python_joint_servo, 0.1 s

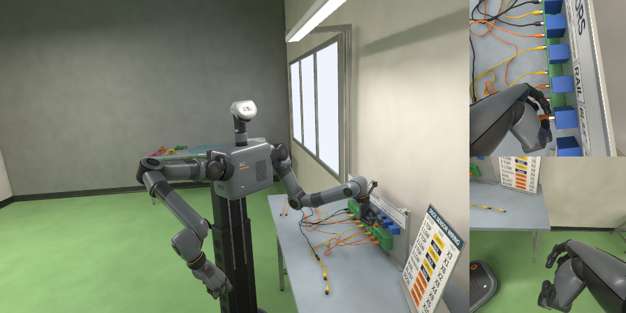R joints 15 106 -40 106 123 -47 -16, 423 -450 194, -38 17 -91, 89 34 -30, 12, tips 18 26 107, 26 66 109, 6 44 75, -13 40 67. L joints 11 12 7 106 4 -101 171, 560 396 173, 80 3 -60, 60 -18 78, 0, tips 14 -38 107, 25 -59 112, 6 -45 63, -14 -43 56. Torso joints 811. Base. Camera 1200 -888 849, -79 58 -22, 60 79 -9
right.servo_j([0.261, 1.849, -0.691, 1.855, 2.152, -0.822, -0.279])
right.gripper.move(0.012)
right.move_thumb(0.018, 0.026, 0.107)
right.move_index(0.026, 0.066, 0.109)
right.move_middle(0.006, 0.044, 0.075)
right.move_ring(-0.013, 0.040, 0.067)
left.servo_j([0.187, 0.203, 0.129, 1.844, 0.071, -1.760, 2.979])
left.gripper.move(0.000)
left.move_thumb(0.014, -0.038, 0.107)
left.move_index(0.025, -0.059, 0.112)
left.move_middle(0.006, -0.045, 0.063)
left.move_ring(-0.014, -0.043, 0.056)
torso.move(0.811)
base.move(0.000, 0.000, 0.000)

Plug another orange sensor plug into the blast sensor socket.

right.servo_j([0.262, 1.845, -0.691, 1.853, 2.149, -0.823, -0.278])
right.gripper.move(0.013)
right.move_index(0.026, 0.067, 0.109)
right.move_middle(0.006, 0.044, 0.074)
right.move_ring(-0.013, 0.040, 0.068)
left.servo_j([0.174, 0.202, 0.125, 1.855, 0.060, -1.736, 2.972])
left.move_thumb(0.019, -0.045, 0.102)
left.move_index(0.024, -0.046, 0.102)
left.move_middle(0.006, -0.044, 0.068)
left.move_ring(-0.014, -0.042, 0.061)
